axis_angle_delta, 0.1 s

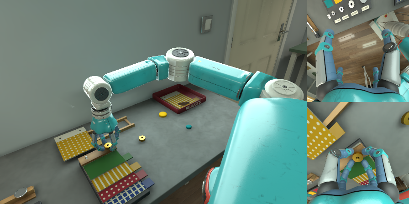R 523 -82 53, 1 1 -100, -96 29 0, 30, tips 0 -22 123, 22 0 123, 0 22 123, -22 0 123. L 429 358 320, 0 0 -100, 0 -100 0, 126, tips 0 73 123, 73 0 123, 0 -73 123, -73 0 123. Base. Camera 118 292 519, 43 -75 -50, -88 -48 -4

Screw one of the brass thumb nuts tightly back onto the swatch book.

right position: 0.0 0.0 -0.1; rotation: -0.02 -0.01 1.00 27.0; gripper: 3.1; thumb: 0.0 0.0 0.0; index: 0.0 0.0 0.0; middle: 0.0 0.0 0.0; ring: 0.0 0.0 0.0
left position: 0.0 0.0 0.0
base: 0.0 0.0 0.0
